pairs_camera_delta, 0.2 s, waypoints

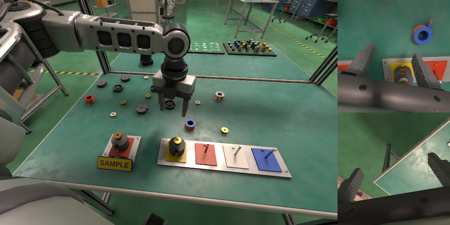R 469 126 41, -1 71 71, -82 -41 41, 110. L 15 -9 451, 0 72 70, 93 26 -26, 65. Base. Head 24 45. Camera 400, 0 -71 -70

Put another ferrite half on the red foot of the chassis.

R: position x=+0 y=+0 z=+0 | L: position x=-6 y=-34 z=+50 rotation rx=+0.5 ry=-14.6 rz=-14.4 | base forward=+0 left=+0 turn_left=+0.0 | head pan=-0.1 tilt=+0.0
